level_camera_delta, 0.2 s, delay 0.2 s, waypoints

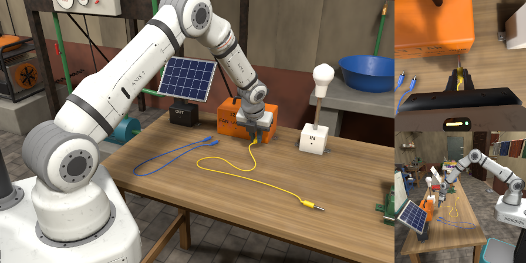R 189 627 1094, 15 94 31, 89 1 -45, 13. Base. Camera 675, -1 48 88, 100 2 0

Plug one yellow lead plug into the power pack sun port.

R503500508499501500487 B500500500
